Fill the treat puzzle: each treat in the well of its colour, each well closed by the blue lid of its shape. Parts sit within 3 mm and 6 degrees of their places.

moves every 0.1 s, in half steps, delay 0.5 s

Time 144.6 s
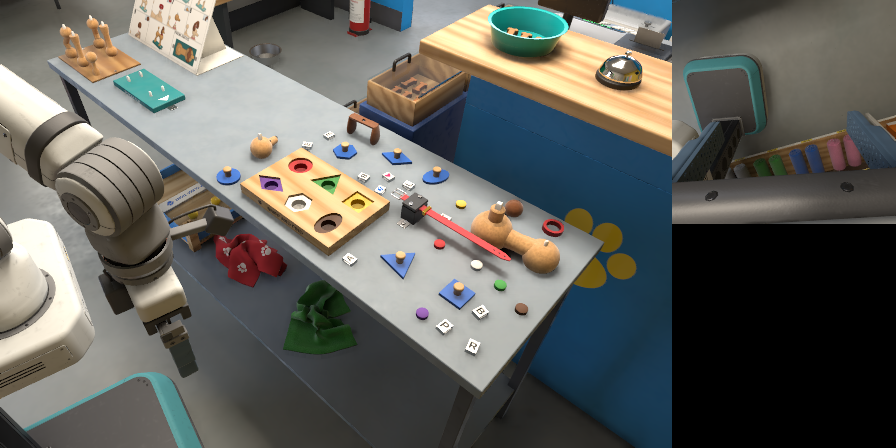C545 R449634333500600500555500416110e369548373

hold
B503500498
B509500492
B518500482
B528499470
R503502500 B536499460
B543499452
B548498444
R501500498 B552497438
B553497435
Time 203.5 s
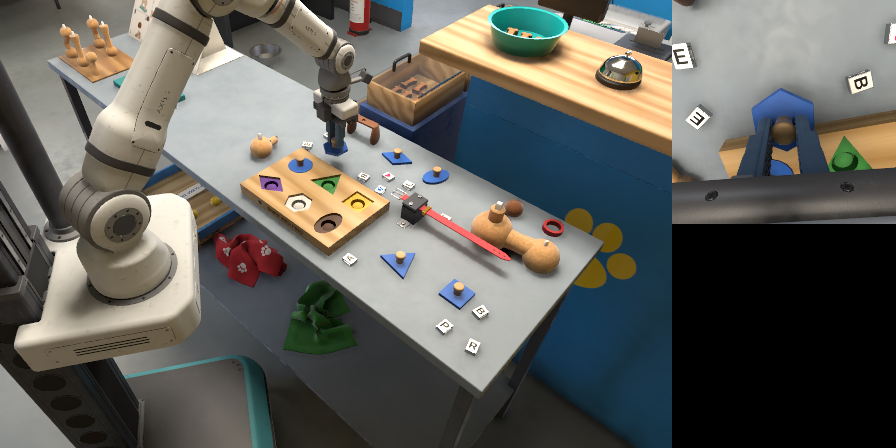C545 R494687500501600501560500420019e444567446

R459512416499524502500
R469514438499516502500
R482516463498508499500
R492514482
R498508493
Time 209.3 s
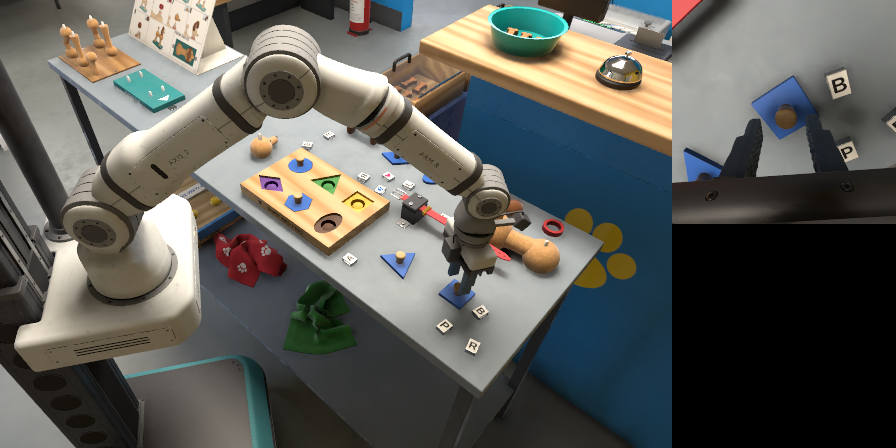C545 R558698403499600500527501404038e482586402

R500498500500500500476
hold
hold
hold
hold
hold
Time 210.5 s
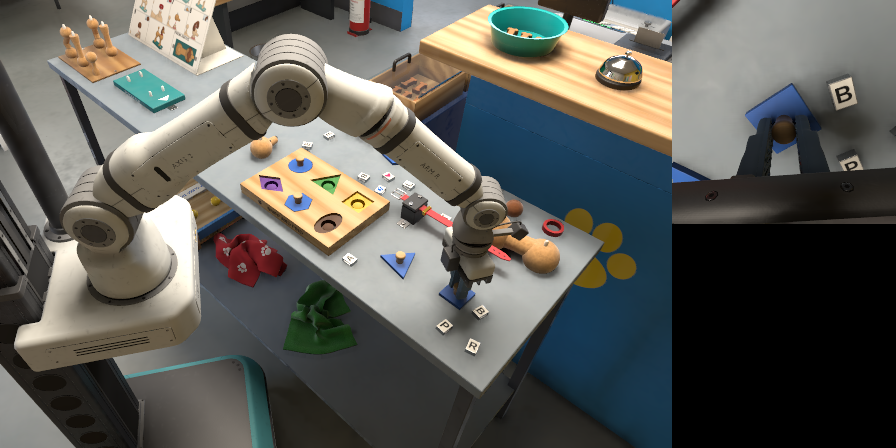C545 R558701402499600500527500404020e483587401

R436468580500498500500
R431476586
R431482589
R430486590
R430490590
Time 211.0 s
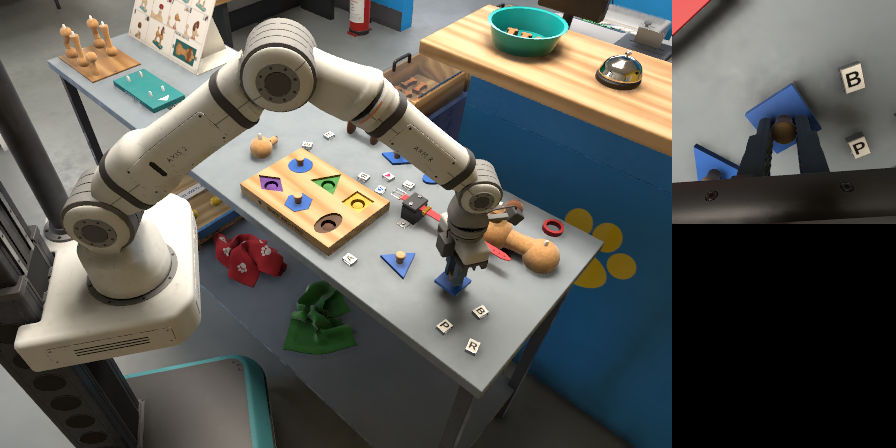C545 R553693409500600500527500404019e476578406

R428494589502498501500
R428496589
R430500590
R432502587500498500500
R437504578
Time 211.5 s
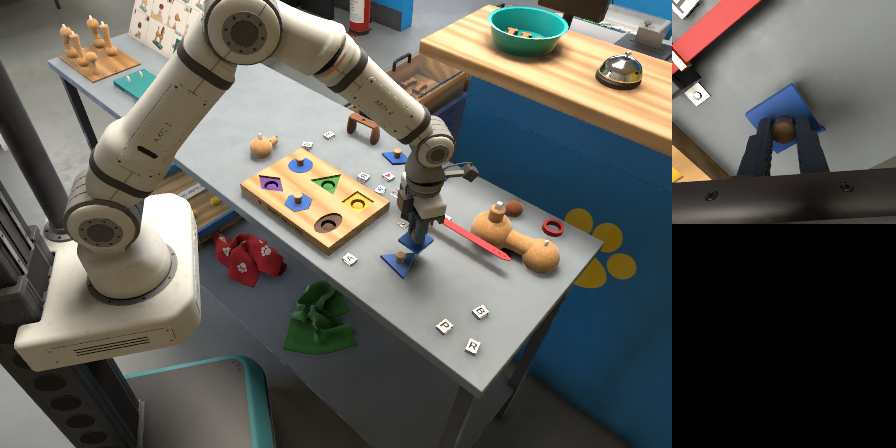C545 R535688432500600500528500404019e464569416

R448506566
R465512546
R481516525
R492510509
hold
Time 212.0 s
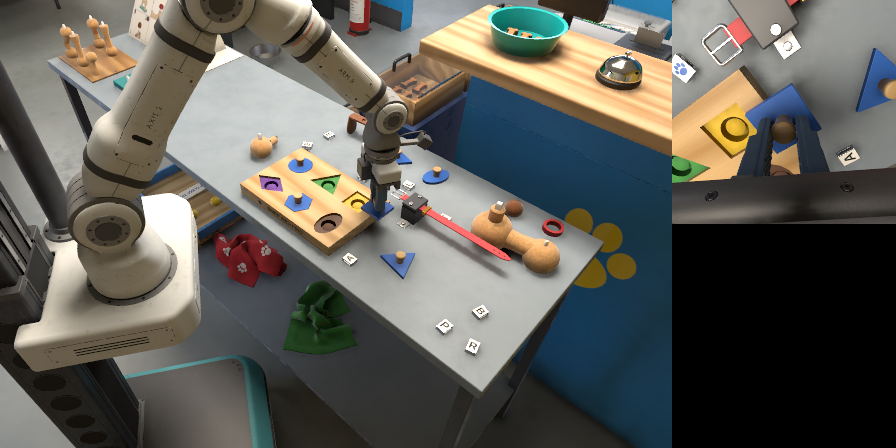C545 R516688454500600499530499405019e454564427

hold
hold
R500504500
R500510500500498500500
R500512500
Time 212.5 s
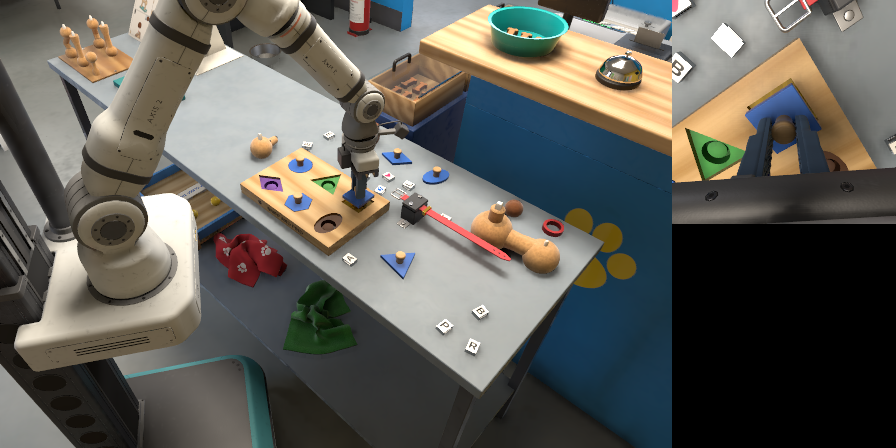C545 R510691463500600500530500405019e453565430

R500510500
R500508500
R500508500
R500508500
R500508500
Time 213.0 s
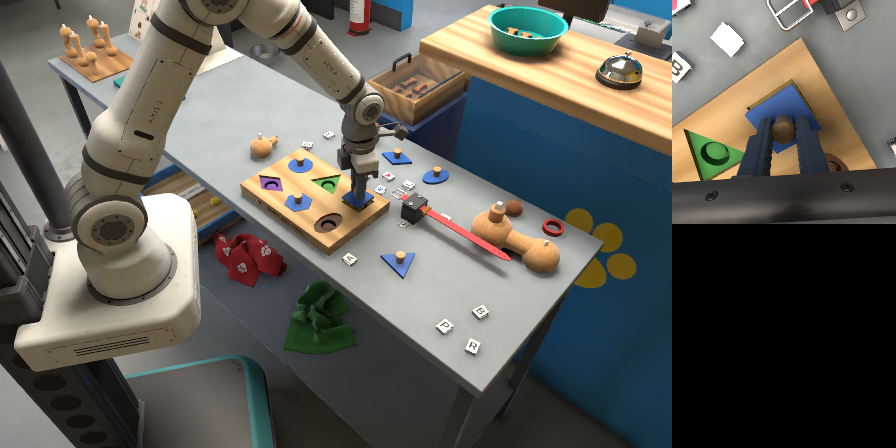C545 R510692463500600500531500405019e454566431

R500510500
R500510500
hold
hold
R500502500500500500511
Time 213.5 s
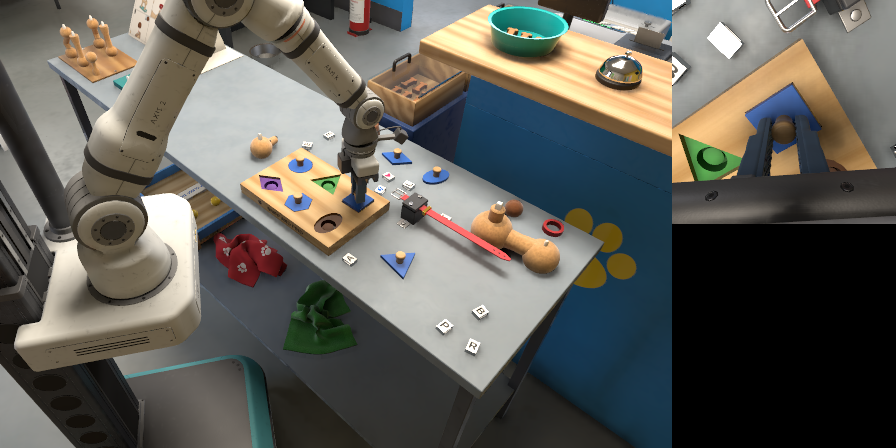C545 R510694463500600500531500405019e455567431

hold
hold
hold
R498496499
R500488500
R502478501
